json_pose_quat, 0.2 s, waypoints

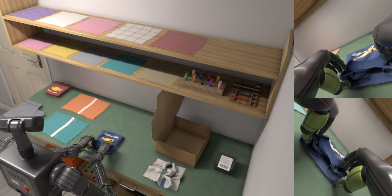R 524 -74 41, 55 -1 -84, 79 34 51, 29, tips 15 25 125, 21 68 125, 4 68 125, -13 69 122, -28 71 109. L 524 56 47, 56 -3 -83, -81 -25 -53, 28, tips 15 -25 125, 21 -69 125, 4 -69 126, -12 -69 122, -28 -71 109. Base. Camera -448 -894 1384, 72 38 -58, 46 -89 0
{"right": {"position": [0.524, -0.074, 0.041], "rotation": [0.236, 0.551, 0.784, 0.159], "gripper": 0.029, "thumb": [0.015, 0.025, 0.125], "index": [0.021, 0.068, 0.125], "middle": [0.004, 0.068, 0.125], "ring": [-0.013, 0.069, 0.122], "little": [-0.028, 0.071, 0.109]}, "left": {"position": [0.524, 0.056, 0.047], "rotation": [0.167, -0.755, 0.587, -0.238], "gripper": 0.028, "thumb": [0.015, -0.025, 0.125], "index": [0.021, -0.069, 0.125], "middle": [0.004, -0.069, 0.126], "ring": [-0.012, -0.069, 0.122], "little": [-0.028, -0.071, 0.109]}, "base": [0.000, 0.000, 0.000]}

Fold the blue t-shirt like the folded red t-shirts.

{"right": {"position": [0.505, -0.071, 0.042], "rotation": [0.226, 0.554, 0.787, 0.150], "thumb": [0.015, 0.024, 0.125], "middle": [0.004, 0.069, 0.125], "ring": [-0.012, 0.069, 0.122]}, "left": {"position": [0.505, 0.054, 0.048], "rotation": [0.158, -0.761, 0.586, -0.228], "gripper": 0.029, "thumb": [0.015, -0.024, 0.125], "index": [0.021, -0.068, 0.125], "middle": [0.004, -0.069, 0.125], "ring": [-0.012, -0.068, 0.122]}}
